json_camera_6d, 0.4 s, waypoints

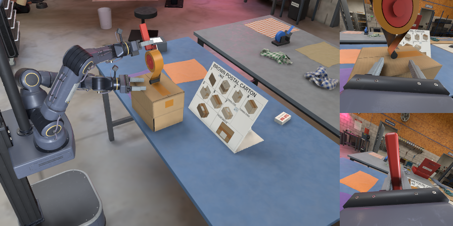R -102 -358 1590, 85 -31 41, 46 8 -89, 22. L -141 -151 1632, 97 -1 23, 19 60 -78, 70. Base. Camera 1083, 1 -79 -61
{"right": {"position": [-0.102, -0.358, 1.590], "rotation": [-0.245, -0.946, -0.211, 0.459, 0.079, -0.885], "gripper": 0.022}, "left": {"position": [-0.141, -0.151, 1.632], "rotation": [0.132, -0.801, -0.584, 0.194, 0.599, -0.777], "gripper": 0.070}, "base": [0.000, 0.000, 0.000]}

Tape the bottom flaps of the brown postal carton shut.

{"right": {"position": [-0.122, -0.375, 1.620], "rotation": [-0.254, -0.949, -0.185, 0.453, 0.052, -0.890], "gripper": 0.000}, "left": {"position": [-0.141, -0.149, 1.633], "rotation": [0.141, -0.802, -0.581, 0.194, 0.598, -0.778], "gripper": 0.070}, "base": [0.000, 0.000, 0.000]}
